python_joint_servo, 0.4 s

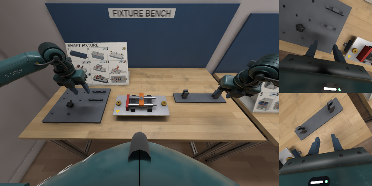R joints 70 83 -68 122 -112 82 63, 431 -398 153, 37 -17 -91, -40 -92 1, 38. L joints 80 62 -77 107 -97 90 50, 465 295 139, 12 -1 -99, 10 -99 2, 50. Torso joints 426. Base. Head 0 46. Camera 110 0 491, 70 0 -72, 0 -100 0
right.servo_j([1.228, 1.443, -1.187, 2.126, -1.962, 1.440, 1.095])
right.gripper.move(0.038)
left.servo_j([1.405, 1.077, -1.337, 1.867, -1.699, 1.579, 0.876])
left.gripper.move(0.050)
torso.move(0.426)
base.move(0.000, 0.000, 0.000)
head.move(0.000, 0.798)

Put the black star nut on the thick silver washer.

left.servo_j([1.336, 1.165, -1.348, 1.666, -1.683, 1.560, 0.697])
head.move(0.002, 0.797)
